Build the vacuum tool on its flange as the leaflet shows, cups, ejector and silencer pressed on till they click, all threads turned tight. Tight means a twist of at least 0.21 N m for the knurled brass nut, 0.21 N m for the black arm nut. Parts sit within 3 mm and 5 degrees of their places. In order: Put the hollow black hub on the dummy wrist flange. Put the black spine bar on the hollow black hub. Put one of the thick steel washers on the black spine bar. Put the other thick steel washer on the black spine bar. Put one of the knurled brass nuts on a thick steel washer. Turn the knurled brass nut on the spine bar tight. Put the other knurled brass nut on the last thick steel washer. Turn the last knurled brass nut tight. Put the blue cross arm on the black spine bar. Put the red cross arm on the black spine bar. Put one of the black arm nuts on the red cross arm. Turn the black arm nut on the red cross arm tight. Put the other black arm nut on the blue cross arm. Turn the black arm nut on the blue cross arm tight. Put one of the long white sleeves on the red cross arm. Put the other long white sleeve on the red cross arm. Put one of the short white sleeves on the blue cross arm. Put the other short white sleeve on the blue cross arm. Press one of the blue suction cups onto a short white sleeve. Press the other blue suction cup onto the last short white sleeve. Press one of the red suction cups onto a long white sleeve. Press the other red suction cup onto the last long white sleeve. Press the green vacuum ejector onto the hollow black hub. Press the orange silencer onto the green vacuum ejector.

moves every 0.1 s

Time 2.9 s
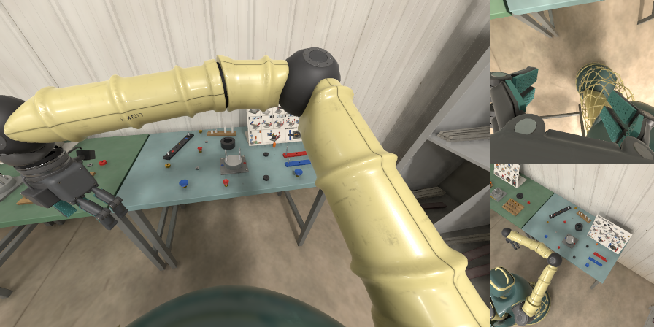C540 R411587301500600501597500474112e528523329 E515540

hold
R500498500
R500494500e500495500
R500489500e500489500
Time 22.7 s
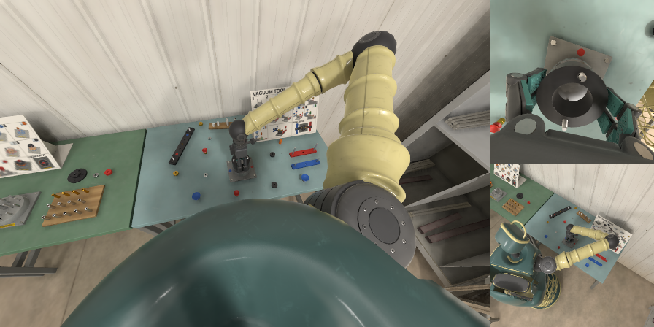C557 R493679367500600500521500402093e594558380 E467557

R500514499
R500509500
R500504500
R500501499e502506499
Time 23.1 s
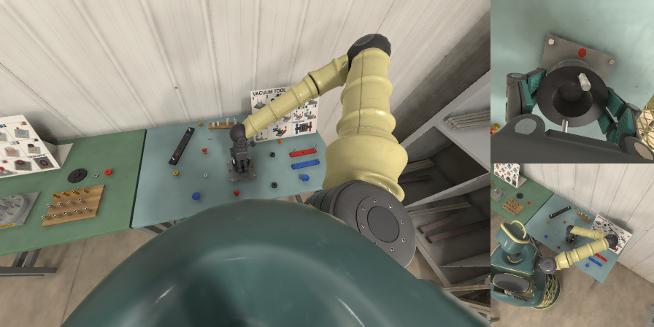C557 R493684367500600500521500402093e592560381 E467557

Re502505499
hold
hold
R499498499
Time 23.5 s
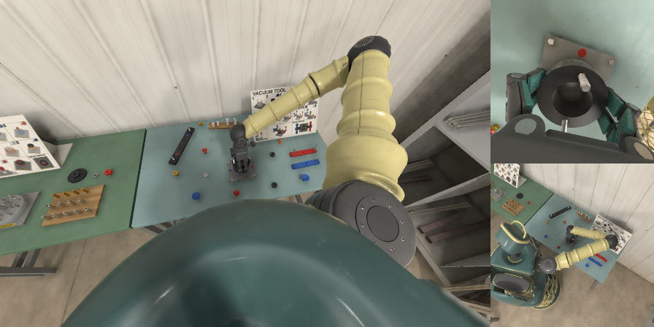C557 R493684367500600500521500402093e593561381 E467557

hold
R499499500500500500519
hold
R500499499
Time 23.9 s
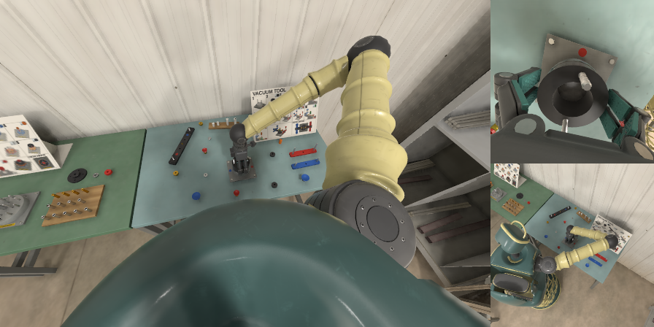C557 R493684367499600500521500402112e593561381 E467557

hold
hold
hold
R500497500
R499491500
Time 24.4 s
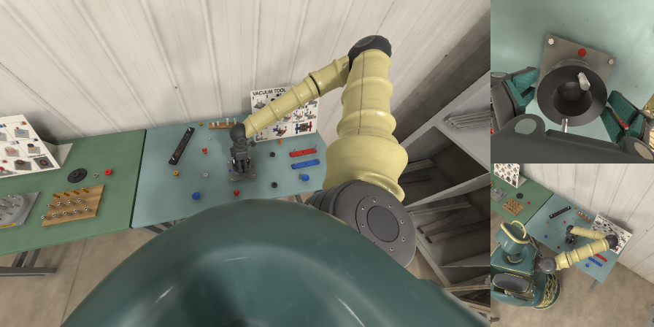C557 R493683367500600500521500402112e593561381 E467557

R495480500500503500500
R489470499500507500500
R477467500500515500500
R461472502500526500500
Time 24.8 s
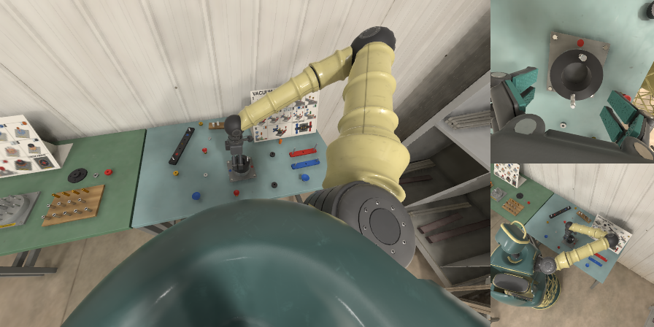C557 R488673367499600500509500400112e592556381 E467557

R451481505500532499500
R447488509500534499500
R446492512500534500460e452499513
R447495516500534501460
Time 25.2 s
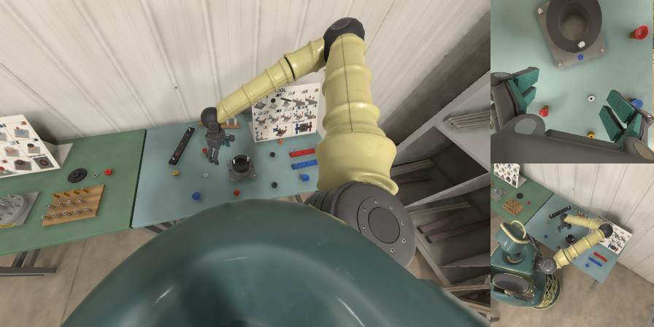C557 R464666372500600500455500411103e571553387 E467557

R448498519500533501460
R447501522501532501474
R448503525501532500500
R449504527501531500500
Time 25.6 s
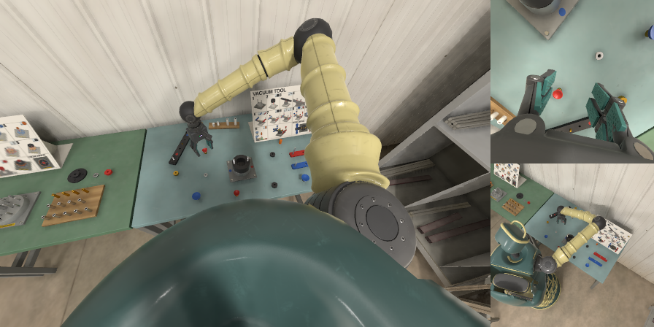C557 R442667382500600500418500442066e550554390 E467557

R451506530501529501500e457512502
R451507532501529501500
R453509534500528501500
R453511535501527501500
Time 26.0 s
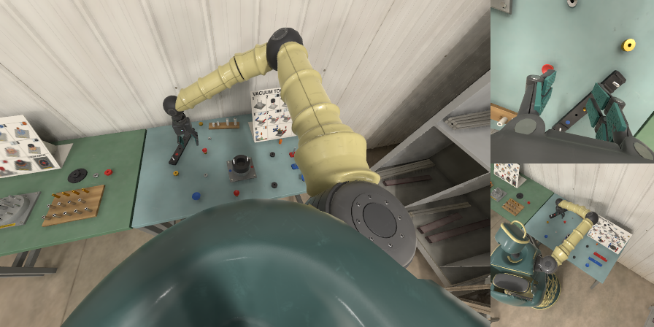C557 R423669394500600499403500477066e530559390 E467557

R456515535501526500500
R458517535501524500500
R465520531502520501500
R474521524502515501500
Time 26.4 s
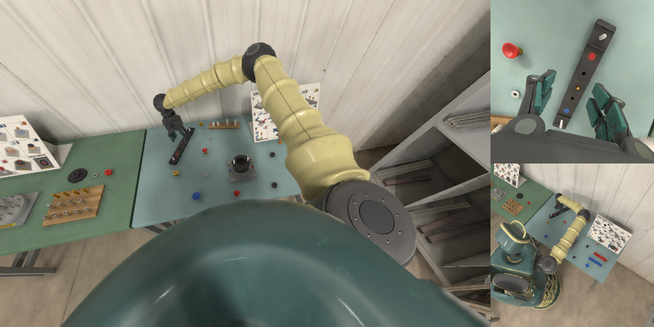C557 R404678409500600499401500515066e512568388 E467557

R484519517501510501500
R492515509501505501500
R498510504
hold
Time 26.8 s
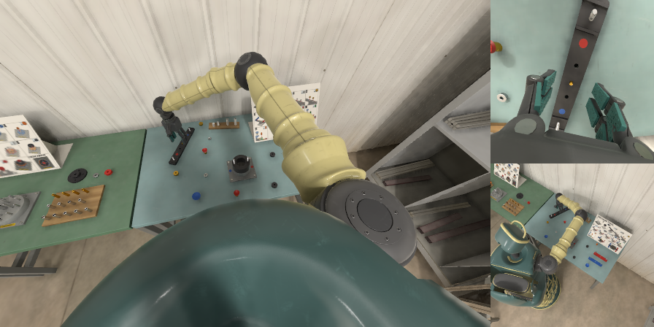C557 R400683412500600500402500522066e505574386 E467557

hold
hold
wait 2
R500500501
hold
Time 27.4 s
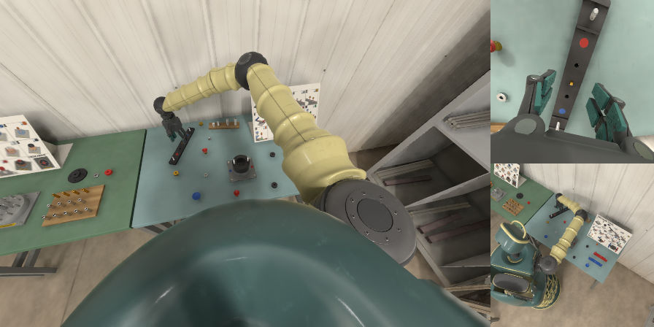C557 R401683413499600500402499522066e506574386 E467557

R500500500
hold
hold
R501507499
R501515499
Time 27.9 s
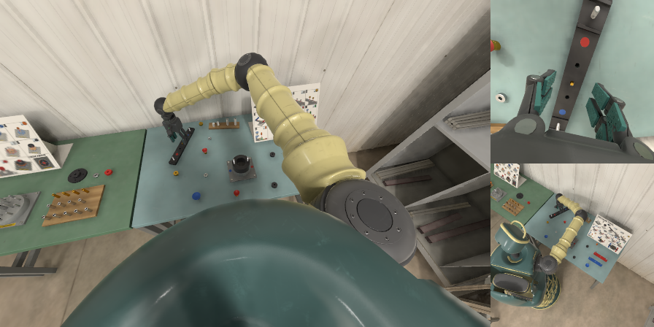C557 R401684413499600500402499522066e505574386 E467557

R501521498
R500522499
R500518499
R500511500501500500460
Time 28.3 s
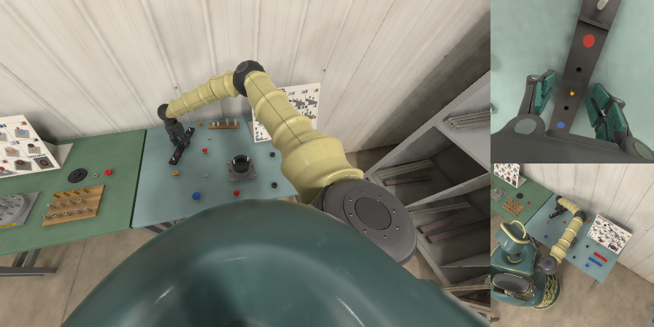C557 R401693412499600500402499522066e504580385 E467557

R500504500501500500460
R500501499500500500460
R500500499500500500460
R500500499500500500490
R500500499500500500490
R500500499500500500490
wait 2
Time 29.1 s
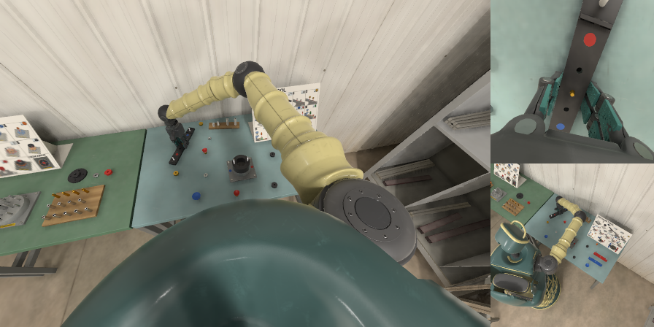C557 R401694412500600501402499522044e503580385 E467557

hold
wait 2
R501493499500499500500
R505485498500497500500
R514473493500491500500
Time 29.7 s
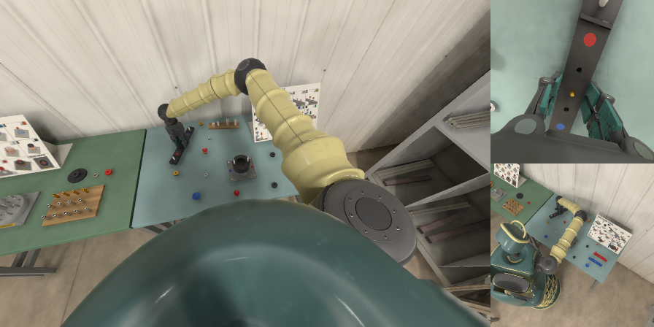C557 R402692412500600501402500519044e505578385 E467557

R526464488500484500500e536475511
R538462482500477500500e547472511
R546464479499472500500
R550469476499470499500
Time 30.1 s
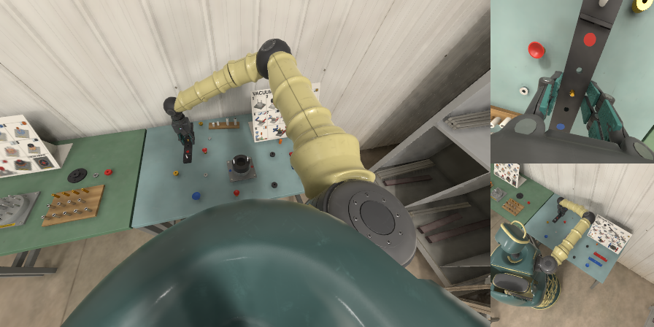C557 R419676403499600501402499482044e523566390 E467557

R551471475499469499500
R552474474499469499500
R552475475499468499500
R553478475499468499500
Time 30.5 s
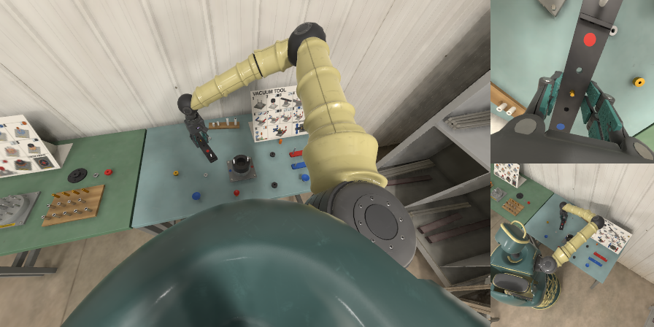C557 R441666393499600501421500438044e546556390 E467557

R553481474499468499500
R553483474499467499500e556493492
R554484473499467499500
R555486473499467499500
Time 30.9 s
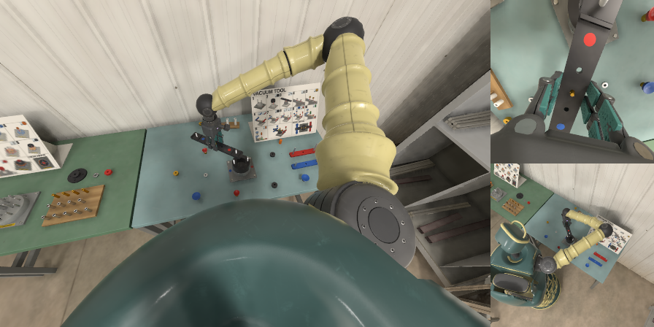C557 R464660381499600501460500408044e571553387 E467557

R555489473500467499500
R553493474500468499500
R550498475499469499500
R543505479499474499500e543511483
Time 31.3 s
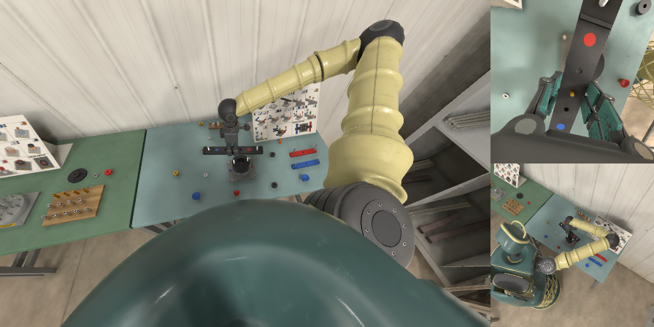C557 R486658371499600501506501400044e594552379 E467557

R533511484500480499500
R519514490500488499500
R507511495
R501505499500499500500
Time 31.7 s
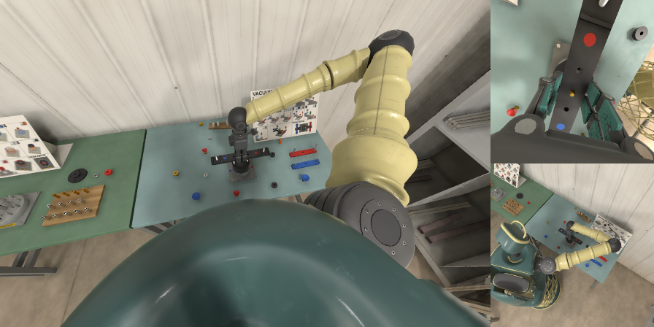C557 R493664367499600500520500402044e602556376 E467557

hold
R500498499500500500500
hold
R499499500
